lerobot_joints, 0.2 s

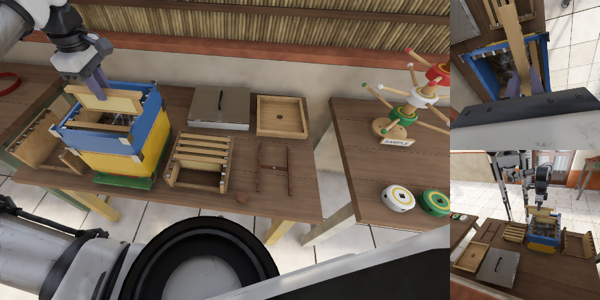R joints -68 104 76 91 75 103 85, 729 177 374, 0 -1 -100, -92 38 0, 19. Torso joints 668. Base. Head -15 54. Camera 240 -19 709, 56 -15 -81, -26 -97 0
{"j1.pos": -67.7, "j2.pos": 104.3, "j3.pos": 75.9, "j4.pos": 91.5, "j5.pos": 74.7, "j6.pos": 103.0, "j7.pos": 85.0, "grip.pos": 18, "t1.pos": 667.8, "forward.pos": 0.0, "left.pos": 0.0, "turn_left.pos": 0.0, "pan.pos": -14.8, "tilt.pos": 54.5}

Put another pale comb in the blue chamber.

{"j1.pos": -66.4, "j2.pos": 103.8, "j3.pos": 77.6, "j4.pos": 83.4, "j5.pos": 77.5, "j6.pos": 103.2, "j7.pos": 92.5, "grip.pos": 0, "t1.pos": 667.8, "forward.pos": 0.0, "left.pos": 0.0, "turn_left.pos": 0.0, "pan.pos": -14.8, "tilt.pos": 54.4}
